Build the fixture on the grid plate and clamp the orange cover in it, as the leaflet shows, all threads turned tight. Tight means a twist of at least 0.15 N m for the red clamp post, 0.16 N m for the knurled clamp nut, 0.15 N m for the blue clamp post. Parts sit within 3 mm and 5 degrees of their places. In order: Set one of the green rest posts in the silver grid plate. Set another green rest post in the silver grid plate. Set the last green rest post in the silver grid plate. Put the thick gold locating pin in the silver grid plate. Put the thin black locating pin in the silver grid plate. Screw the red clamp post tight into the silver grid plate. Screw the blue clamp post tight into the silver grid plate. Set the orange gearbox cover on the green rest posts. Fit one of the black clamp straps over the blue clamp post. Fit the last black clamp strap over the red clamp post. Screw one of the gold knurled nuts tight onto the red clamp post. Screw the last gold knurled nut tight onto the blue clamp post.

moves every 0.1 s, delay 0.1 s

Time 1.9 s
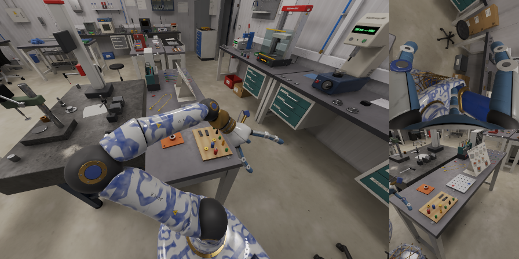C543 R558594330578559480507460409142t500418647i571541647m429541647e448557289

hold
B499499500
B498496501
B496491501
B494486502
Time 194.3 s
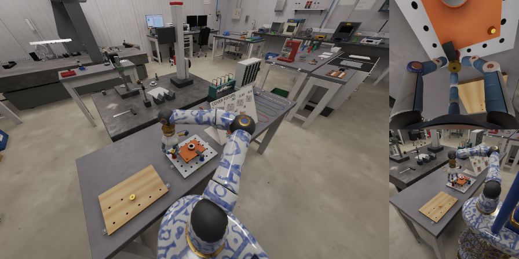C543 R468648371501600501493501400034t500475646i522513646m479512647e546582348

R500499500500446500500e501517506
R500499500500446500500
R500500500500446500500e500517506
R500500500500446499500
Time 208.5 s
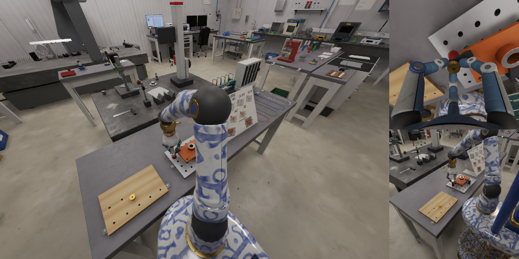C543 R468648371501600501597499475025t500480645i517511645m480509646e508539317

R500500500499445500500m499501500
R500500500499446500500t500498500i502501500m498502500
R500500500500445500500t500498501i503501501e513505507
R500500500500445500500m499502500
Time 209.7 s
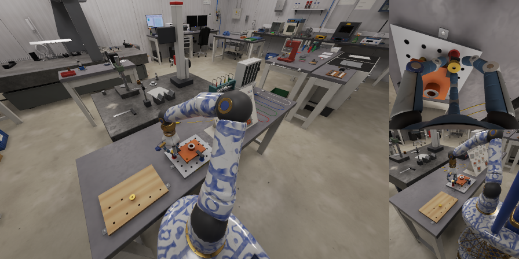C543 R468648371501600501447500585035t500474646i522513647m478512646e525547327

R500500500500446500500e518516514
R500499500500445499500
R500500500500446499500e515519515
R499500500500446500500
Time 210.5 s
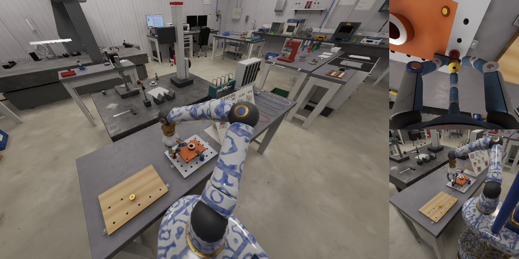C543 R468648371501600501411501455035t500474646i522513647m478512646e539562338

R500500500500446500500e509520511
R499500499500445500500
R500499500500445499500
R500499500500446499500e506520510
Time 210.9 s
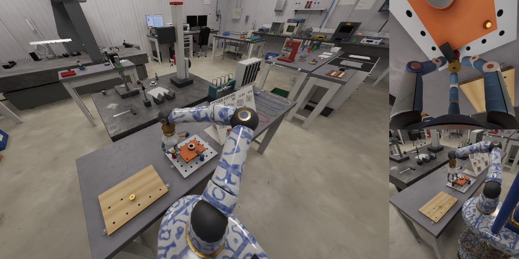C543 R468648371501600501479501402035t500474646i522513647m478512646e543570343

R500500500500446499500
R500500500499446500500
R500500499500449500500e504518507
R500500500500467500500
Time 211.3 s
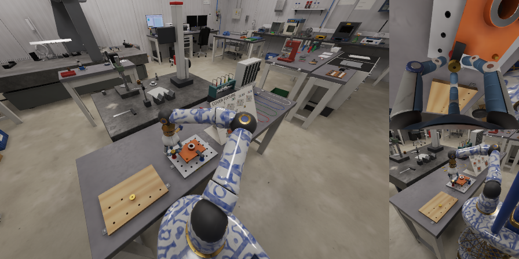C543 R468648371501600501545500411035t500474646i522513647m478512646e545578347

R500500500500487500500
hold
hold
Rt500504500i496497500m504498500
R500499500
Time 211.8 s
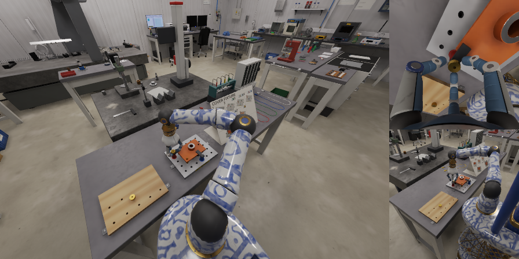C543 R468648371501600501569500428035t500474646i522513647m478512646e546581348

R500499500500501500500t500504500i496497500
R500499500500503500500t500504500i496498500m504498500
R500500500500511500500t500504500i496498500
R500500500500521500500t500501500i498499499m501500500
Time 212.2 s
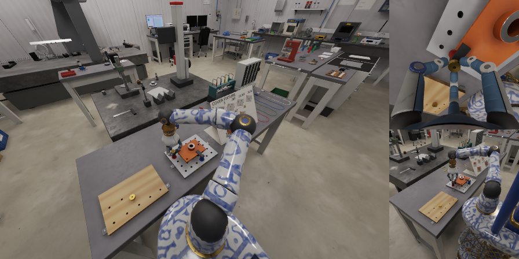C543 R468647371501600501568500426025t500479646i518510647m482510646e546581348

R500500500500536500500t500507497i489494494m509495495e497489496
R499500500500549500500t500516492i479488487m520488488
R500500500500555500500t500521488i472485481m526483481e495482492
R500499500501557500500t500521488i471485481m527483481
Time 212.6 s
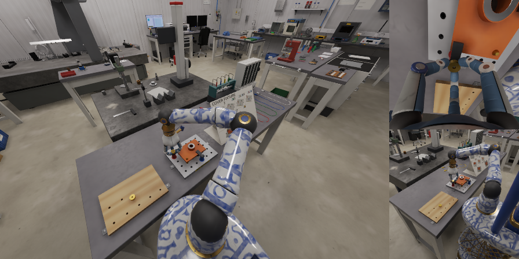C543 R468648371501600501526500403020t500482646i516508646m484510645e545576346

R500499500501557500500i471486480e493480490
R500499500500556501500
R500499500500557501500
R500499500500557500500t500521488e489479489
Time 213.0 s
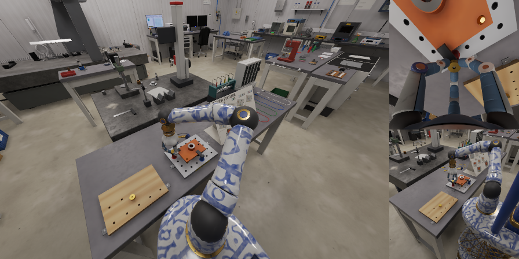C543 R468648371501600501447502415019t500483645i516508645m485509645e542567342

R499499500500557500500
R500499500500557500500e488480488
R500499500501556500500
R500500500501556500500e486481487
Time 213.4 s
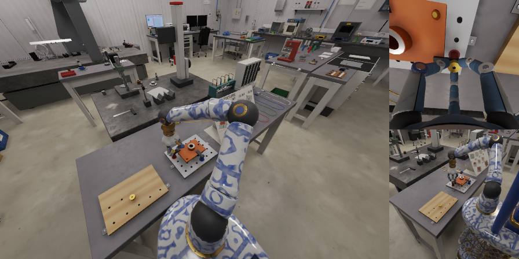C543 R468648371501600501402501481019t500483645i515508645m485509645e537559337

R500500500501556501500
R500500500500557501500
R500500500500558500500e483484486
R500500501500557500500
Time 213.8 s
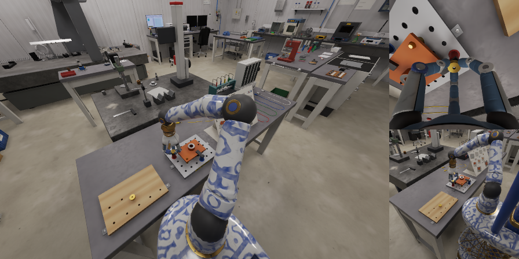C543 R468648371501600501419500558019t500483645i515508645m485509645e530551331

R500499501501557500500
R500499500501556500500e483487488
R500500501501557500500
R501500501500557501500
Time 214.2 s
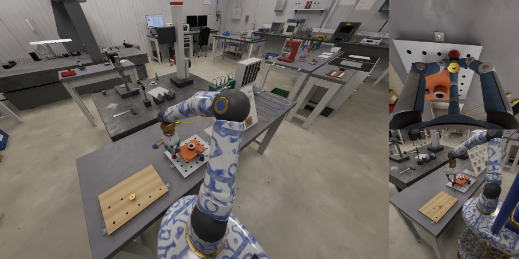C543 R468648371501600501487499599019t500483645i515508645m484509645e523545326

R501500501501557501500e485492489
R501500501501557500500
R501500500500556500500
R501500500500557500500e487495492
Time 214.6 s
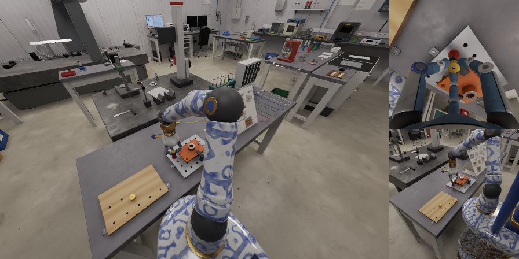C543 R468648371501600501564499577019t500482645i515508645m484508645e516541321

R501500501501557500500
R501500501501556500500
R501500500501557500500
R501500500500554500500i474485481m528485480e492498495
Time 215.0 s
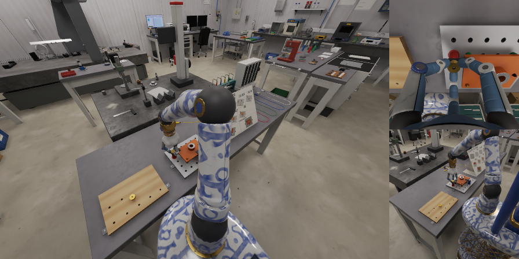C543 R468648371501600501600499506019t500482645i514509645m484508645e510539318

R500500500500541500500
R501500501500527500500
R500500501501514500500
hold
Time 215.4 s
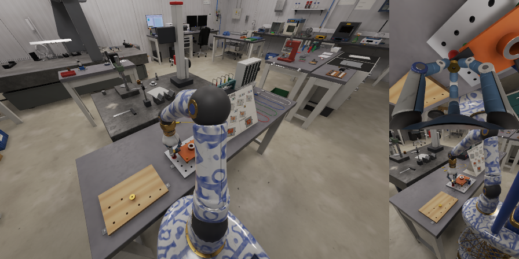C543 R468648371501600501586500448019t500483645i514508645m484508645e507538316

hold
hold
Rt500511494i486492492m515491491
R501500501500496500500t500499500i499500500m501500500
R501500501500487500500i501500500m499500500
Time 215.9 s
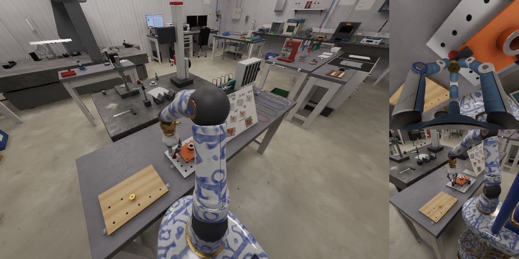C543 R468648371501600501583500444019t500483645i515508645m484509645e507538316

R500500500500476500500t500499500i502500500m500501500
R500500500499461499500t500499500i502500500m500501500
R500500500499450499500t500498500i502501500m500502500e511503508
R500500500500445500500t500497500i503502500m499502500
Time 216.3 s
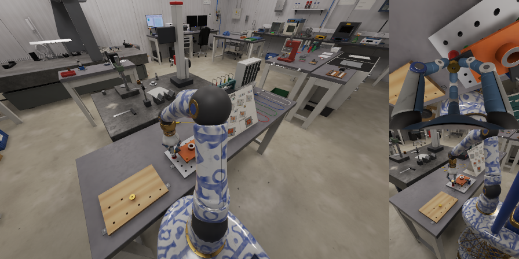C543 R468647371501600501597499474024t500480646i517509646m481509646e508538317

R500500500500443500500m499501499
R500500499499443500500e513505508
R500500500499443500500t500499500i502501500m498501500
R501500500500444500500t500498501i502501501e516506509
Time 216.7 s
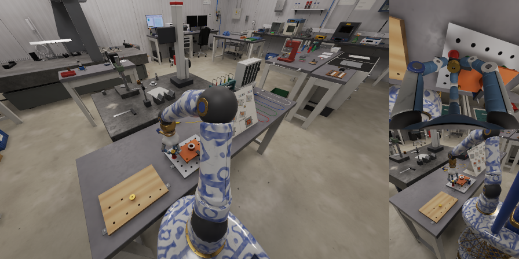C543 R468648371501600501585498552029t500477646i519511646m481511645e513540320

R499500499500444500500i502501501
R499500500499444499500t500498501m498501501
R500500500499447499500i501501500e516510511
R500500500500466500500
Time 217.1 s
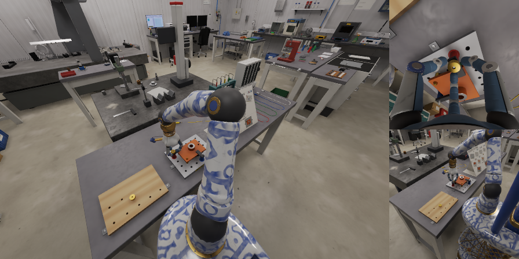C543 R468648371501600501521499598033t500475647i521512647m479512646e519543324

hold
R499499500500498500500i501500500
R500500500
hold
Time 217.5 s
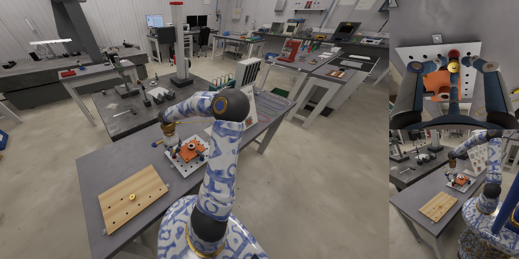C543 R468647371501600501491499600034t500475647i522513646m478512647e522544325

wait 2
Rt500506500i495498500m505497500
R500499499t500511500i490495500m510495500
Rt500508497i490494496m511494496
R499499499500501500500t500501500i499499500m501499500
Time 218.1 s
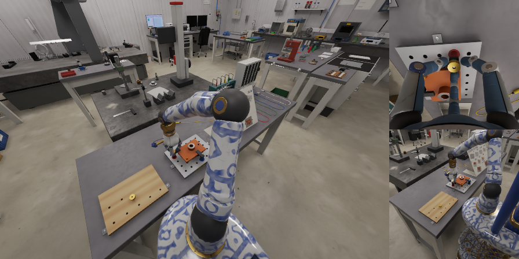C543 R468647371501600501491499600026t500480647i519511647m481511647e522544325

R499499500500505500500t500509496i490494495m510494495
R500499500500508500500t500521490i476486485m524486485
R500499500500509500500t500530482i466480473m535480472
R500499500500509500500
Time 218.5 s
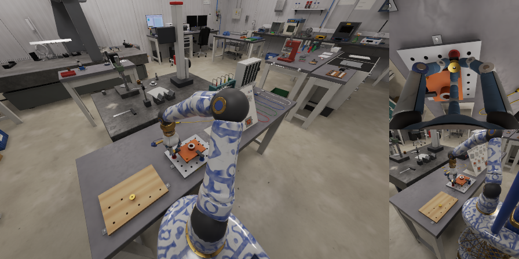C543 R468647371501600501497499600020t500483646i516509646m484509646e521544325

R500499500500509500500
R500499500500509500500i466482474
R500499500500509500500m532479473
R500499500500509500500
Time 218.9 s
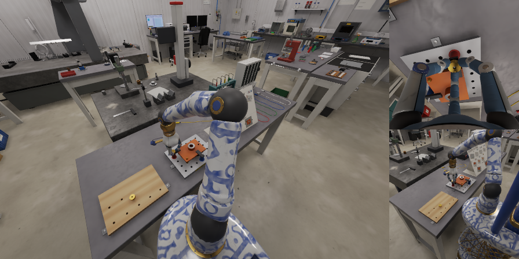C543 R468648370501600501510499600018t500484646i516508646m486510646e520543324

R500499500500508500500t500528482i465482472m532478472
R500499500501508500500
R500499500501508500500t500529481i464482471m533477471
R500499500500507500500
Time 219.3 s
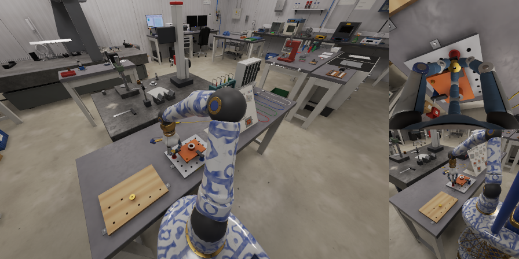C543 R468648370501600501522499598018t500484646i516508646m486509646e519543323

R500499500500507500500e501500501
R500499500500507500500
R500499500500507501500
R500499500500507500500
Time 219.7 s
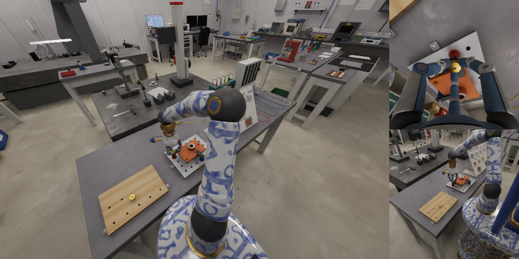C543 R468648370501600501531498595018t500484646i516508646m486509646e519542323

R500499500500507500500
R500499500500507500500
R500499500500507500500
R500499500500506500500
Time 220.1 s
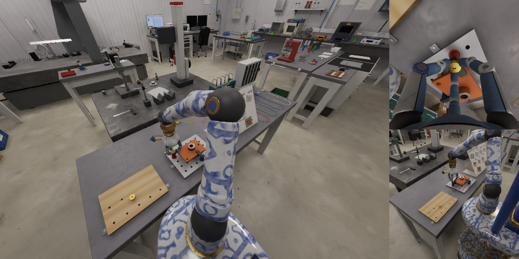C543 R468648370501600501540499591018t500484646i516508646m486509646e518542322

R500499500500506500500
R500499500500506500500i463482471m533476470
R500499500500506500500
R500499500500505500500
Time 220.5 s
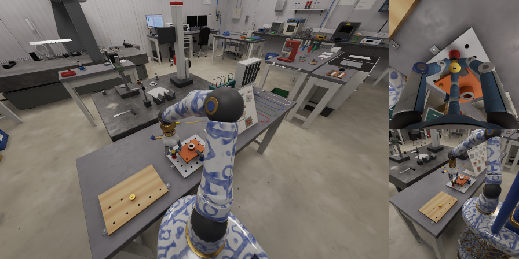C543 R468648370501600501548499588018t500484646i516508646m486509646e517542322

R500499500500505500500
R500499500500505500500
R500499500500505500500
R500499500500505500500
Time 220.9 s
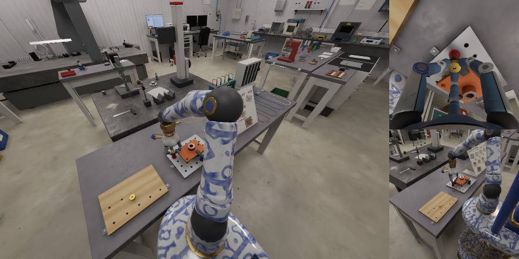C543 R468648370501600501554499584018t500484646i516508646m486509646e516541322

R500499500501505500500
R500499500501505500500
R500499500500504500500i463483471
R500499501500504500500
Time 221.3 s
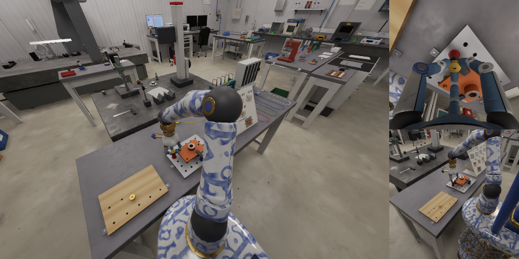C543 R468648370501600501560498580018t500484646i516508646m486509646e516541321

R500499500500504500500
R500499500500504500500
R500499500500504500500
R500499500500503500500
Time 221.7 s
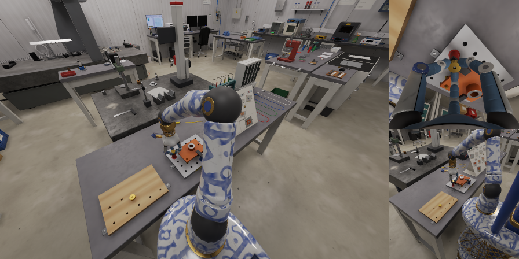C543 R468648370501600501564498577018t500484646i515509646m486509646e515541321

hold
hold
R500499500500505500500i463484471m532475470
R500499500500508500500
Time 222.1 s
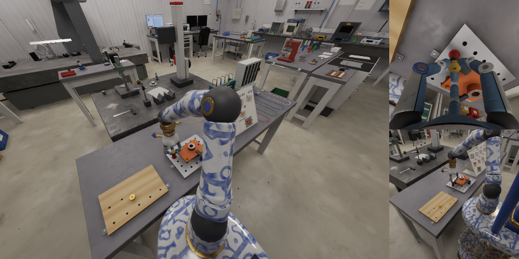C543 R468648370501600501565498576018t500484646i516509646m486509646e515541321

R500499500500510500500
R501499500500510500500
R501499500500509500500
R500499500500509500500
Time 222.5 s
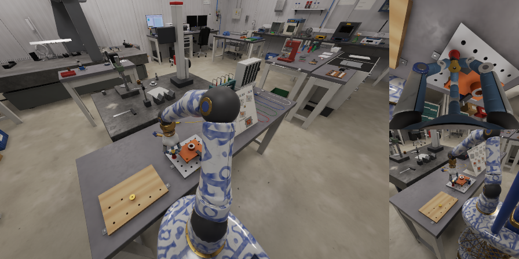C543 R468648370501600501573498568018t500484646i515509646m485509646e514540320

R500499500501509500500e501500499
R500499500501508500500
R501499500500508500500
R501499501500508500500
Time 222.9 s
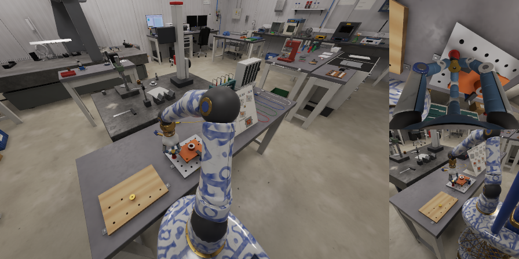C543 R468648370501600501581498559018t500484646i516508646m486509646e514540320

R501499501500508500500i462485470m532474469
R500499500500507500500
R500499500500507500500
R500499500500507500500
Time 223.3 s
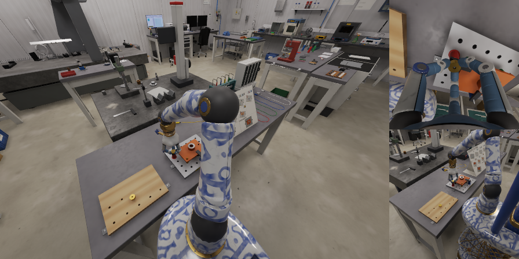C543 R468648370501600501587498550018t500484646i516508646m486510646e513540320

R501499500500507500500
R501499501500506500500
R501499501500506500500t501529481i461486470m531473469
R501499501500506500500
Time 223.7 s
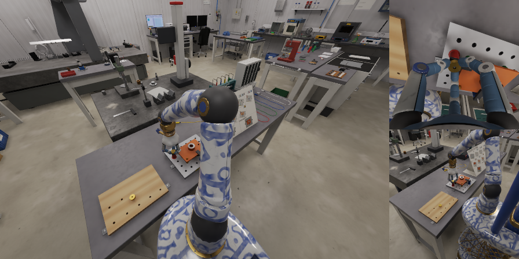C543 R468648370501600501590498544018t500484646i516508646m486510646e513540319

R500499500500506500500t501529481m531472469
R500499500501505500500t501530481i460487470
R501499500501505500500t501529481
R501499501500504500500t501529481
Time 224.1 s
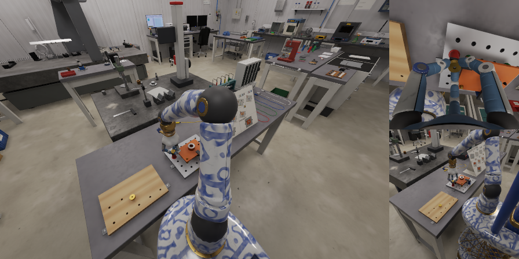C543 R468648370501600501593499537018t500484646i516508646m486510646e512540319

R501499501500504500500
R501499501500504500500
hold
R501499500500502500500
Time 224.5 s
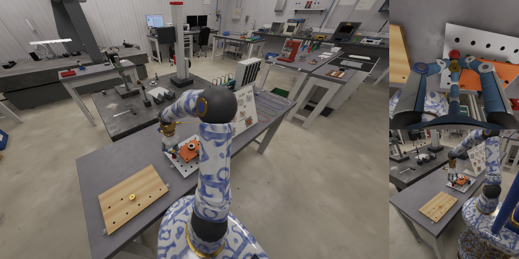C543 R468648370501600501594499533018t500484646i516508646m486510646e512539319

hold
Rt501529481i460488469m530471469
Rt501523487i468487478m527478477
Rt500508497i488496495m509491495
R501498501t500499500i500500501m499500500
Rt500499500i500501500m499500500
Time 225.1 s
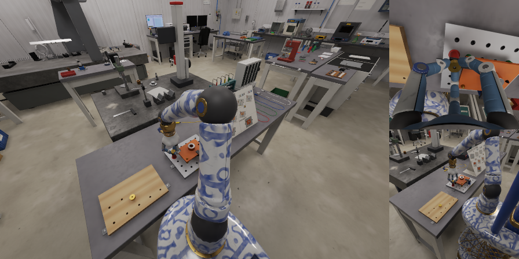C543 R468648370501600501595499532019t500483646i517507646m486510646e512539319

Rt500499499i501502499m498501499
R500500500t500499499i501502499m499501499
Rt500496499i504504500m495502500
Rt500488500i509507501m489505501
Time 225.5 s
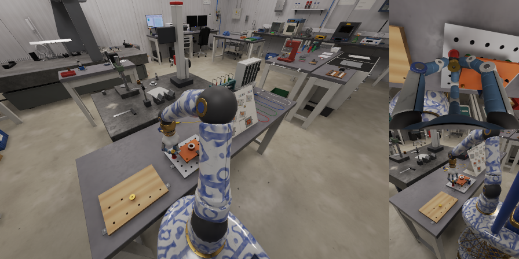C543 R468647371501600501595499531024t500480647i518508646m484511646e512539318

hold
hold
Rt500498500
hold
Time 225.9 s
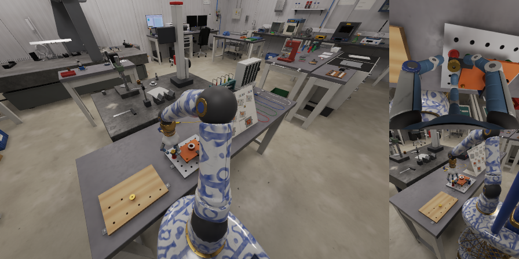C543 R468647371501600501595499531046t500468646i526515647m474516647e512539318

Rm499500500
R500499500
R500497500
R500490500
R498482498500499500500
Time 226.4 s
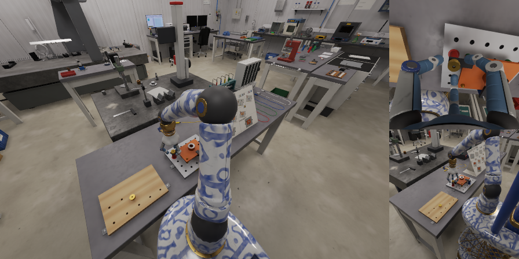C543 R468646370501600501595499531048t500468646i527515647m473516647e512539318

R492477489500494500500
R484476478500486500500
R476487468500473500500e497492483
R472500462499461500500
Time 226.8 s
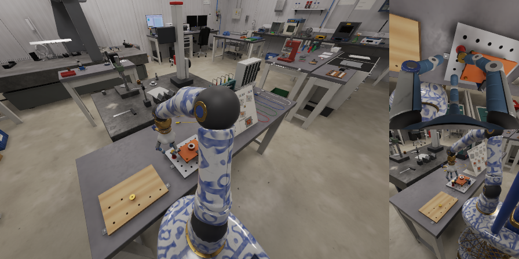C543 R464638366501600502592499540048t500468646i527515647m473516647e510536311

R470507459499453500500
R470507458499451500500
R469507457499450501500e497502503
R470508458499450501500e497504510
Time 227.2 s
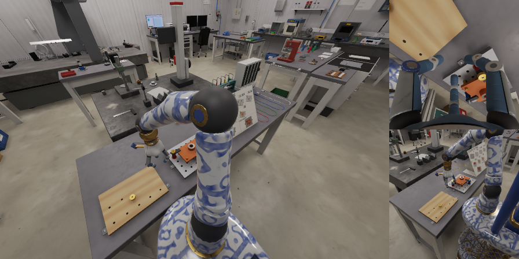C543 R450640347501600502543498590048t500468646i527515647m472516647e508535308

R469507459499450500500e495506515
R469507458499450500500e491508520
R469507458499451500500e488511523
R470508459499452500500
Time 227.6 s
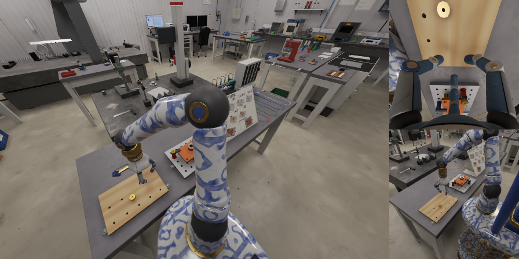C543 R437643330500600501472499596048t500468646i527515647m472516647e506537313

R471511461499454500500
R474515465499459501500
R483520476499473501500
R492521487499487500500
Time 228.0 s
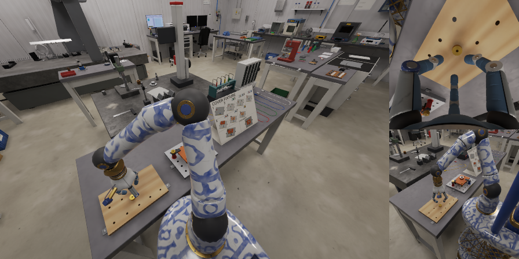C543 R426649314500600501421500561048t500468646i527515647m472516647e496543322

R497514496499495500500
hold
hold
hold
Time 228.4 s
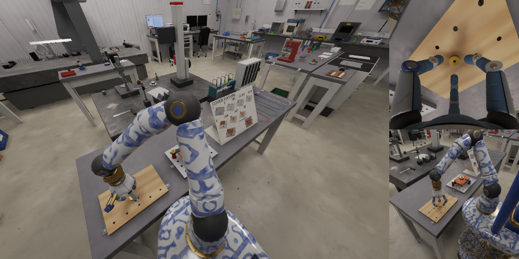C543 R424654312500600500416500555048t500468646i527515647m472516647e491546326

R500506500t500502500i497498500m503498500
R499512499t500508500i492496500m507495500e494506506
R499513499t500511500i489494500m511494500e493507506
R500511499t500511500i490494500m511494500e495505504
